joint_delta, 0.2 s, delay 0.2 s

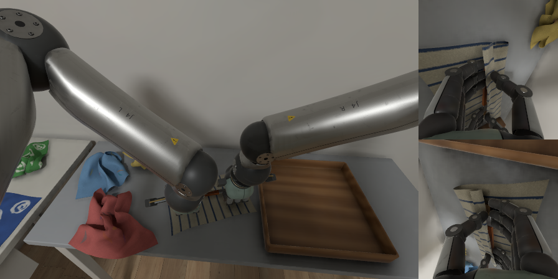R joints 113 16 -121 118 -56 -16 -8, 520 -28 23, 41 11 -91, -87 -24 -42, 1, tips 0 -9 143, 23 10 146, 0 10 146, -23 10 146. L joints 115 10 -123 129 -74 -22 41, 481 108 23, 51 15 -85, 82 23 53, 5, tips 0 13 144, 23 -9 146, 0 -10 146, -23 -10 146. Torso joints 615. Base. Camera 139 7 550, 75 7 -65, 9 -100 0

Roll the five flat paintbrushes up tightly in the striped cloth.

R499501497513503475510504t500497502i500501501m500500501r500501501 L507481486505505493521496t500497499i500500500m500500500r500501500 B500500500
